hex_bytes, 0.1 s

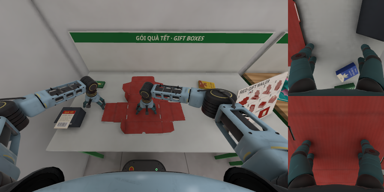R 16 604 340, 0 100 0, -100 0 -2, 112, tips 19 -66 131, 19 66 132, -19 66 131, -19 -66 131. L -353 589 378, -24 97 0, -97 -24 -2, 109, tips 19 66 131, 19 -60 133, -19 -60 133, -19 66 131. Base. Head 0 52. Camera 618, 0 79 62, 100 0 0

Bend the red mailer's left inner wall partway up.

8008008008008008001918008008008008008008008008008008008008017FE7EF8008008000008008008008007F27F58007E87FA800800800800800800800800
